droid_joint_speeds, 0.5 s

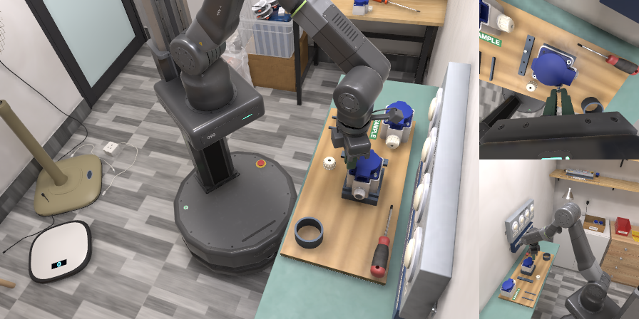R joints -22 42 87 0 52 -42, 549 132 949, 0 0 -100, 90 -43 0, 8. Torso joints 502. Base. Camera 1000 -321 1750, -60 23 -77, 52 84 -15

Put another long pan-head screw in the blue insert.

[0.00, 0.02, -0.01, 0.00, -0.01, 0.00, 1.00, 0.000, 0.000, 0.000, 0.000]
